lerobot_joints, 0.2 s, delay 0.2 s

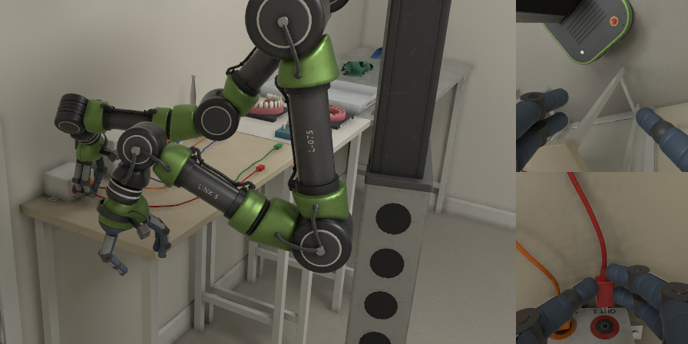R joints -8 29 63 -39 -102 -74, 632 -212 40, 5 -1 -100, 20 98 0, 8, tips 0 -11 144, 12 12 146, -12 16 147. L joints 3 -19 137 -10 -98 -140, 332 211 126, -15 -30 -94, 69 65 -32, 59, tips 0 39 145, 12 -37 147, -12 -37 147. Torso joints 706. Base. Camera -80 1243 769, 18 -91 -39, -98 -21 5
{"right_j1.pos": -8.3, "right_j2.pos": 29.1, "right_j3.pos": 63.2, "right_j4.pos": -39.2, "right_j5.pos": -102.2, "right_j6.pos": -74.4, "right_grip.pos": 6, "right_thumb_x.pos": 0.0, "right_thumb_y.pos": -11.4, "right_thumb_z.pos": 144.4, "right_index_x.pos": 11.5, "right_index_y.pos": 11.5, "right_index_z.pos": 146.3, "right_middle_x.pos": -11.5, "right_middle_y.pos": 15.5, "right_middle_z.pos": 146.8, "left_j1.pos": 2.6, "left_j2.pos": -18.7, "left_j3.pos": 136.9, "left_j4.pos": -10.2, "left_j5.pos": -98.0, "left_j6.pos": -139.6, "left_grip.pos": 47, "left_thumb_x.pos": 0.0, "left_thumb_y.pos": 38.9, "left_thumb_z.pos": 145.2, "left_index_x.pos": 11.5, "left_index_y.pos": -37.3, "left_index_z.pos": 146.8, "left_middle_x.pos": -11.5, "left_middle_y.pos": -37.4, "left_middle_z.pos": 146.8, "t1.pos": 706.0, "forward.pos": 0.0, "left.pos": 0.0, "turn_left.pos": 0.0}

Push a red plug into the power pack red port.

{"right_j1.pos": -8.1, "right_j2.pos": 30.3, "right_j3.pos": 61.2, "right_j4.pos": -39.1, "right_j5.pos": -101.4, "right_j6.pos": -73.8, "right_grip.pos": 0, "right_thumb_x.pos": 0.0, "right_thumb_y.pos": 1.7, "right_thumb_z.pos": 138.3, "right_index_x.pos": 11.5, "right_index_y.pos": 1.4, "right_index_z.pos": 141.7, "right_middle_x.pos": -11.5, "right_middle_y.pos": 2.5, "right_middle_z.pos": 141.8, "left_j1.pos": 2.6, "left_j2.pos": -18.8, "left_j3.pos": 137.0, "left_j4.pos": -10.1, "left_j5.pos": -98.0, "left_j6.pos": -139.7, "left_grip.pos": 47, "left_thumb_x.pos": 0.0, "left_thumb_y.pos": 39.1, "left_thumb_z.pos": 145.3, "left_index_x.pos": 11.5, "left_index_y.pos": -37.3, "left_index_z.pos": 146.9, "left_middle_x.pos": -11.5, "left_middle_y.pos": -37.3, "left_middle_z.pos": 146.9, "t1.pos": 706.0, "forward.pos": -0.1, "left.pos": 0.1, "turn_left.pos": 0.0}
